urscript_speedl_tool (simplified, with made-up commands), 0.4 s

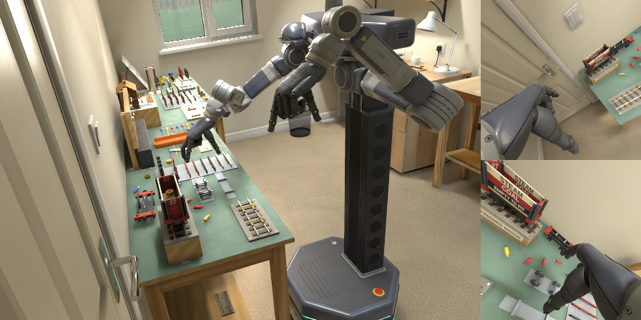R -198 546 1208, 0 100 0, -95 0 -30, 96, tips 15 -12 123, 24 105 124, 6 106 125, -10 40 66, -21 39 60. L 92 311 822, 0 100 1, 95 0 30, 72, tips 15 12 123, 16 -106 124, 6 -44 74, -10 -40 66, -21 -39 60. Base. Camera 719, -5 43 90, 99 11 0

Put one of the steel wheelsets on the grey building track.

right: speedl(in_tool([-0.001, 0.000, 0.000, 0.00, 0.00, 0.00]), a=5)
right: rq_move(0)
right: set_thumb([0.000, 0.000, 0.000])
right: set_index([0.000, 0.000, 0.000])
right: set_middle([0.000, 0.000, 0.000])
right: set_ring([0.000, 0.000, 0.000])
right: set_little([0.000, 0.000, 0.000])
left: speedl(in_tool([0.001, 0.000, 0.000, 0.00, 0.00, 0.00]), a=5)
left: rq_move(65)
left: set_thumb([0.000, 0.000, 0.000])
left: set_index([0.000, 0.000, 0.000])
left: set_middle([0.000, 0.000, 0.000])
left: set_ring([0.000, 0.000, 0.000])
left: set_little([0.000, 0.000, 0.000])
set_base([0.020, 0.056, 0.047])
